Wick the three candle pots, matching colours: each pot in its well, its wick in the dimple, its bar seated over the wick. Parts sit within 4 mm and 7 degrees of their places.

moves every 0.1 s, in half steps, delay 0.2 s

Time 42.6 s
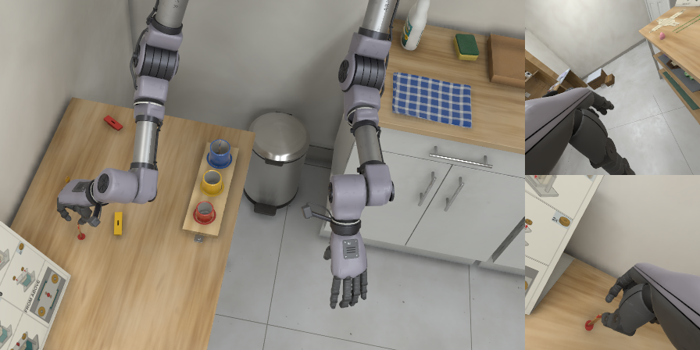C554 R419838451491600498408492538007t515530624i522563626m505544574r489540566l473537559e466763517 L573811403500600500485500599096t515512623i526395624m505394625r484394622l460398603e586754508

R500502500t500501500i500499500
R502508500500498500500
R506516499500496500500
R506528501
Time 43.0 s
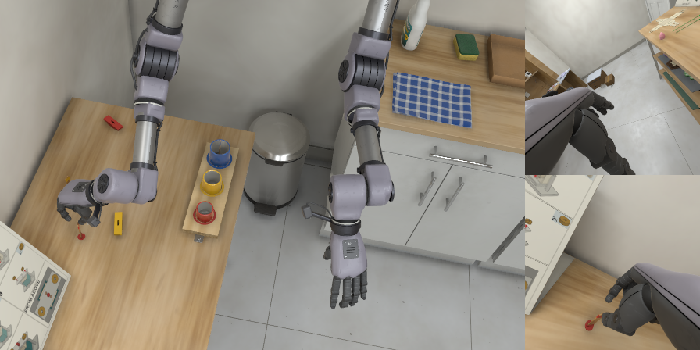C554 R419839451491600498408492537007t515531624i522562626m505544574r489540566l473537559e466763517 L573811403500600500485500599096t515512623i526395624m505394625r484394622l460398603e586754508

R502532500
R500528500
R500518500
R500510500
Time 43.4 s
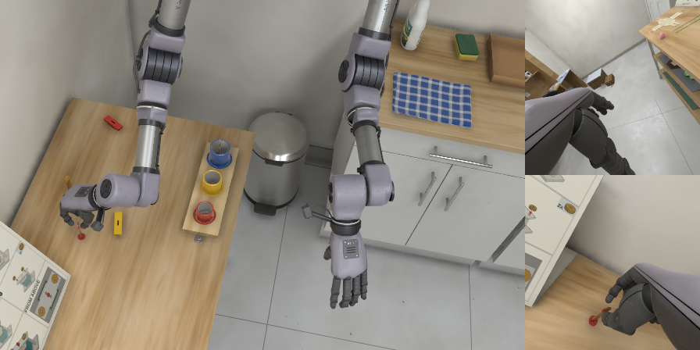C554 R420844451491600498407492536006t515531624i522562626m505544574r489540566l473537559e468763515 L573811403500600500485500599096t515512623i526395624m505394625r484394622l460398603e586754508

R500504500
hold
hold
Rt500501500i500497500
Rt500505500i500494500
